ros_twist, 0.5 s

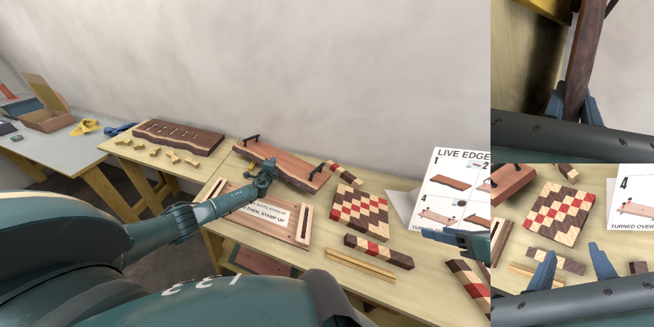R 474 -351 168, 57 28 -77, 44 -90 0, 50. L 705 133 63, 98 1 -17, 17 -3 98, 22. Base. Camera 109 32 574, 70 28 -66, 38 -93 0

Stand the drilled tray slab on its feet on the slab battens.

right_twist: {linear: {x: 0.000, y: 0.000, z: 0.000}, angular: {x: 0.00, y: 0.00, z: 0.00}}
right_gripper: {position: 0.050}
left_twist: {linear: {x: 0.001, y: -0.001, z: -0.002}, angular: {x: 0.03, y: -0.06, z: 0.00}}
left_gripper: {position: 0.061}
cmd_vel: {linear: {x: 0.000, y: 0.000}, angular: {z: 0.000}}
